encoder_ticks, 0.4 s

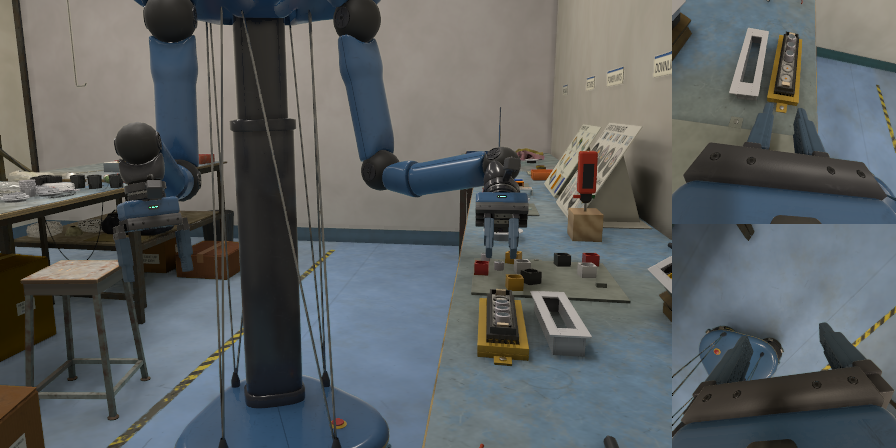R joints 10 0 115 8 -103 147, 463 -254 68, 21 9 -97, 42 -91 1, 94. L joints 33 5 96 46 -75 117, 564 346 84, 71 -37 -60, -46 -89 0, 31. Torso joints 651. Base. Camera 1495 -169 330, -96 22 -19, 23 97 -2
2162,2047,3354,2134,873,3725,94,2425,2110,3140,2575,1198,3384,31,651,0,0,2048

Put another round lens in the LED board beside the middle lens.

2162,2047,3354,2134,873,3726,94,2579,2045,3216,2619,1077,3292,31,651,0,0,2048
